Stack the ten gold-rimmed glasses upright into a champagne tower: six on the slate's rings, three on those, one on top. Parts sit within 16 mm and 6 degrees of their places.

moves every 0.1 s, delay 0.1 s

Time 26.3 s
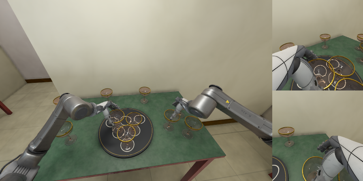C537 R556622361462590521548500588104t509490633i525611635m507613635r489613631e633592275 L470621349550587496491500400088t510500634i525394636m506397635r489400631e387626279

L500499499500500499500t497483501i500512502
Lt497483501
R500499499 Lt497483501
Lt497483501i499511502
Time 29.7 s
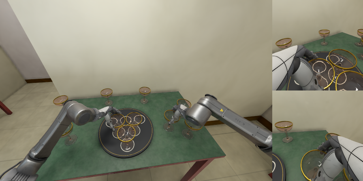C537 R557634361462590522549500587096t509493634i524607636m506603635r489603631e632597272 L470631349549587494490499401095t510504635i526390636m507395636r489398631e387629273

Rt500505501i501503499m500499500r500501500 Lr500492500
Rt500514502i500499500m500498500 Lm499498500
Rt500522503i500494502m500496500
R500498499t500521502i500493502m500493500
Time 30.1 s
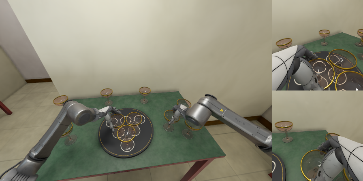C537 R557634361462590522549500587092t510496634i524606637m506602635r489601631e632597272 L470631349549587494490499401103t509511633i525389635m507388636r488387631e387629273

R500493499500501500500t500519502m500491500 L500494499
R498488500t499516501i499491502m500489500 L499487500
R490484504500503500500t499516501 L497480500500498500500
R481483508500505500500t499516501 L493477498500495500500e499494511
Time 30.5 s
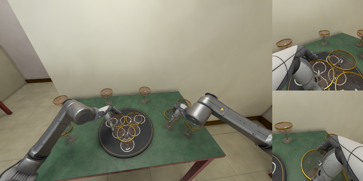C537 R557632361462590522550500586089t510499635i525606637m506603635r489602631e632596273 L470629349549587494490499401103t509510633i525389635m506387636r488387631e387628275

R472483513500507499500t499517501 L482481496500493501500e493495501
R464485516500509499500t499517501i500493501m500491499 L470486494500490501500e486493490
R458486518500511500500t499517501 L459490492500487501500e480493481
R456488518500512500500t498517501e452498544 L454493491499485501500e479494475
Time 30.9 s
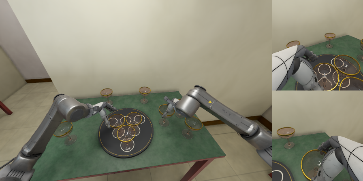C537 R548626365464590525557500582089t510499634i525606637m506602636r489602631e621597286 L465621348549587498498499400103t509510633i525389635m506387636r488387631e383625275

R455489517501513500500t498518502e454481546 L454495491499484501500e481494474
R454490516501513500500t498519502e454468547 L455496491500483502500e484494474
R455491514500514500500t498519502e450463544 L456498491500483502500e486495475
R454491512500514500500t498519501i499495501e446462539 L457498492499483502500e488495476
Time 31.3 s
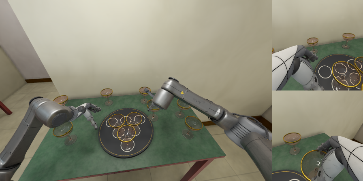C537 R527622375470590533573500568090t510497634i525605637m506601635r489602631e602591306 L443618345547588511525499403103t509510633i525389635m506387636r488387631e375623263

R453492509500514500500t498519501e442463533 L458499492499483502500e490495478
R453493505500513500500t498519501e440464526 L458499492500482502500e491496478
R453495500500513500500t498518501m501492500e438466520 L457500491500482502500e492496477
R453496495500512500500t498518501i499494501e437468514 L456500491499483502500e493496477
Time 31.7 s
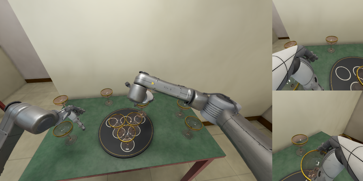C537 R507619380477590538586500551089t510498634i525605637m506601635r489602631e578575320 L424618342541589521549499413103t509510633i525389635m506387636r488387631e370621252

R457498490500510500500t498518502e442474507 L456502492499484501500e495497477
R463500487500509500500t498518501e449481502 L459504492500486501500e496498478
R471503485500507500500t498518501e459486499 L466505493500489502500e498499481
R478504486500505500500t498519501i499495501e468490498 L473506494500491502500e500500485
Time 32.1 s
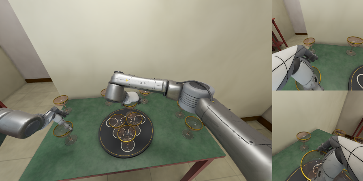C537 R488619377484590542593500536089t510497634i525605637m507601636r489602631e554563324 L405619340534589530568499427103t509510633i525389635m506387636r488387631e368619241

R487505489500503500500t498518501e479494498 L483507496500494501500e501501489
R493505492499502501500t498518501e487498498 L490507498500496501500e502502493
R498502496t498518501e493499499 L496503499e502502498
R500500498500500500500t497518501
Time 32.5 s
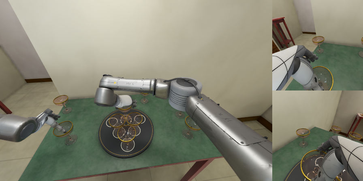C537 R481622373487590542595500530089t510498634i525605637m507601636r489602631e544560324 L396623339529590532575500434103t509510633i525389635m506387636r488387631e368620235

Rt497518501
Rt497518501
Rt497518501
Rt497518501
R502499499t497518501
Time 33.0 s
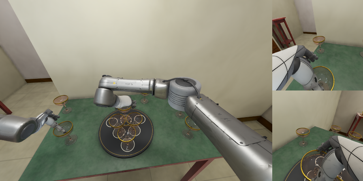C537 R481622373487590542595500530089t510498634i525605637m507601636r489602631e543560324 L395623339529590533575500434103t509510633i525389635m506387636r488387631e368620235

Rt497518501
Rt497518501
Rt497518501
Rt497518501
Rt497518501
R501501498t497518501 L502502499
R502505498501500500500t497518501e497499500 L502507498
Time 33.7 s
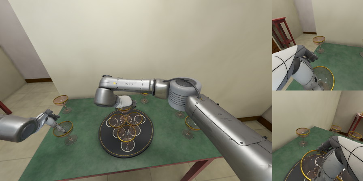C537 R481622373487590542595500530089t510498634i525605637m507601636r489602631e544560324 L395623339529590533575500434103t509510633i525389635m506387636r488387631e368620235

R502510499502500500500t497518501e495498499 L501512498e505505493
R501512500503500499500t497518501e493498499 L501515498e508505490
R501512499t497518501e491497498 L502514497
R502511499502500500500t497518501e493499499 L501513497
